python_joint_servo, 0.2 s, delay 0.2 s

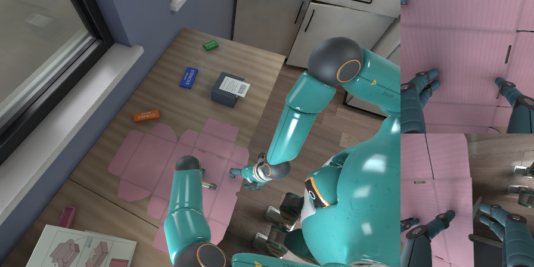R joints 141 8 -126 115 -103 32 129, 348 59 7, 32 6 -94, -93 -16 -33, 44, tips 0 -31 145, 12 30 146, -12 30 146. L joints 117 52 -124 98 -68 49 154, 480 178 18, 1 -1 -100, -17 99 -1, 103, tips 0 61 145, 12 -60 146, -12 -58 146. Torso joints 471. Base. Camera 326 318 824, 28 -38 -88, -85 -52 -4
right.servo_j([2.454, 0.142, -2.199, 2.015, -1.799, 0.561, 2.258])
right.gripper.move(0.044)
right.move_thumb(0.000, -0.031, 0.145)
right.move_index(0.012, 0.030, 0.146)
right.move_middle(-0.012, 0.030, 0.146)
left.servo_j([2.047, 0.901, -2.168, 1.717, -1.191, 0.860, 2.696])
left.gripper.move(0.103)
left.move_thumb(0.000, 0.061, 0.145)
left.move_index(0.012, -0.060, 0.146)
left.move_middle(-0.012, -0.058, 0.146)
torso.move(0.471)
base.move(0.000, 0.000, 0.000)

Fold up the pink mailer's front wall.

right.servo_j([2.453, 0.156, -2.223, 1.943, -1.700, 0.534, 2.117])
right.move_thumb(0.000, -0.032, 0.146)
right.move_index(0.012, 0.030, 0.147)
right.move_middle(-0.012, 0.030, 0.147)
left.servo_j([2.043, 0.901, -2.171, 1.716, -1.196, 0.854, 2.695])
left.gripper.move(0.088)
left.move_thumb(0.000, 0.056, 0.146)
left.move_index(0.012, -0.058, 0.147)
left.move_middle(-0.012, -0.057, 0.147)
torso.move(0.470)
